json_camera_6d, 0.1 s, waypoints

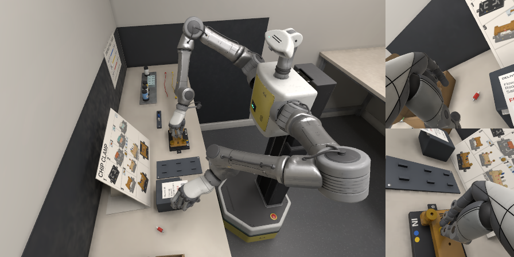R -75 38 1187, 2 74 67, -53 58 -62, 0, tips 17 43 135, 26 55 135, 7 57 136, -11 43 71. L -33 287 797, -27 81 52, 84 -7 54, 34, tips 14 -16 125, 16 -86 127, 7 -47 80, -11 -43 71. Base. Camera 891, -2 -74 -67
{"right": {"position": [-0.075, 0.038, 1.187], "rotation": [0.846, 0.344, -0.406, -0.532, 0.579, -0.618], "gripper": 0.000, "thumb": [0.017, 0.043, 0.135], "index": [0.026, 0.055, 0.135], "middle": [0.007, 0.057, 0.136], "ring": [-0.011, 0.043, 0.071]}, "left": {"position": [-0.033, 0.287, 0.797], "rotation": [-0.472, -0.587, 0.658, 0.838, -0.066, 0.542], "gripper": 0.034, "thumb": [0.014, -0.016, 0.125], "index": [0.016, -0.086, 0.127], "middle": [0.007, -0.047, 0.080], "ring": [-0.011, -0.043, 0.071]}, "base": [0.000, 0.000, 0.000]}

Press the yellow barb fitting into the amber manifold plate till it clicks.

{"right": {"position": [-0.074, 0.044, 1.194], "rotation": [0.847, 0.343, -0.407, -0.532, 0.581, -0.617], "gripper": 0.000, "thumb": [0.018, 0.055, 0.130], "index": [0.024, 0.052, 0.134], "middle": [0.006, 0.051, 0.133], "ring": [-0.011, 0.043, 0.068]}, "left": {"position": [-0.034, 0.287, 0.798], "rotation": [-0.472, -0.586, 0.659, 0.838, -0.066, 0.542], "gripper": 0.034, "thumb": [0.013, -0.015, 0.125], "index": [0.016, -0.085, 0.126], "middle": [0.007, -0.047, 0.080], "ring": [-0.011, -0.043, 0.070]}, "base": [0.000, 0.000, 0.000]}
